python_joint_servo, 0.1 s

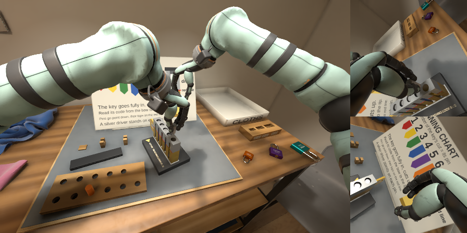R joints 117 66 -68 82 128 -91 41, 632 -164 188, -10 1 -100, 84 54 -7, 27, tips 12 20 105, 18 59 105, 4 60 106. L joints 116 32 -57 88 114 -89 44, 516 -114 154, 0 2 -100, -42 91 1, 6, tips 13 -30 105, 18 -49 106, 2 -49 106. Torso joints 110. Base. Head -16 17. Camera 257 -27 375, 78 -26 -57, -26 -96 8
right.servo_j([2.046, 1.153, -1.180, 1.424, 2.238, -1.585, 0.709])
right.gripper.move(0.027)
right.move_thumb(0.012, 0.020, 0.105)
right.move_index(0.018, 0.059, 0.105)
right.move_middle(0.004, 0.060, 0.106)
left.servo_j([2.018, 0.565, -0.992, 1.535, 1.996, -1.549, 0.768])
left.gripper.move(0.006)
left.move_thumb(0.013, -0.030, 0.105)
left.move_index(0.018, -0.049, 0.106)
left.move_middle(0.002, -0.049, 0.106)
torso.move(0.110)
base.move(0.000, 0.000, 0.000)
head.move(-0.275, 0.290)

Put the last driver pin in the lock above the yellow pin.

right.move_thumb(0.012, 0.019, 0.105)
right.move_middle(0.004, 0.060, 0.105)
left.servo_j([1.994, 0.558, -0.994, 1.549, 1.970, -1.528, 0.762])
left.gripper.move(0.000)
left.move_thumb(0.012, -0.036, 0.103)
left.move_index(0.018, -0.047, 0.105)
left.move_middle(0.002, -0.045, 0.104)
